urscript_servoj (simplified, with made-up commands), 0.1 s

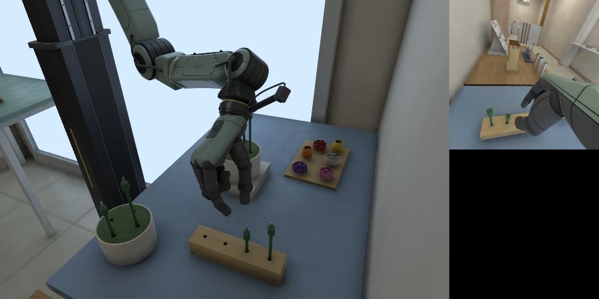R joints 21 26 75 -40 -86 103, 630 -360 146, 34 -19 -92, -49 -87 0, 12, tips 20 34 149, 21 78 150, 8 52 89, -13 48 80. Torso joints 732. Camera 802 -736 525, -37 76 -53, 91 41 -5
servoj([0.3683, 0.4542, 1.3161, -0.6994, -1.4981, 1.8037])
rq_move(227)
set_thumb([0.020, 0.034, 0.149])
set_index([0.021, 0.078, 0.150])
set_middle([0.008, 0.052, 0.089])
set_ring([-0.013, 0.048, 0.080])
set_torso([0.732])

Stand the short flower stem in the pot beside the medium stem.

servoj([0.3709, 0.4719, 1.2806, -0.6993, -1.4831, 1.8131])
rq_move(228)
set_thumb([0.020, 0.033, 0.149])
set_ring([-0.013, 0.048, 0.079])
